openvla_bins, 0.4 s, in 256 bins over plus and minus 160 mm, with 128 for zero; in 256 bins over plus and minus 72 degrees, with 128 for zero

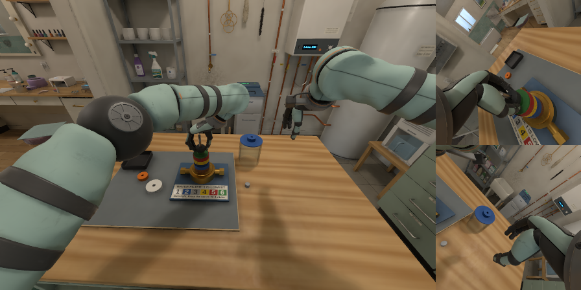R 209 -43 474, 0 81 59, 2 -59 81, 44, tips 12 11 104, 18 67 105, 3 68 105. L -58 8 554, 0 81 59, 100 5 -7, 25, tips 13 -21 104, 18 -59 105, 3 -57 105. Base. Head 1 28. Camera 486, 0 -81 -59

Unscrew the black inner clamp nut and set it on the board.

128 128 128 128 128 128 140 128 128 128 128 128 128 128 128 128 128 129 128 128 163 154 99 128 133 128 128 123 129 128 124 128 128 128 128 128 128
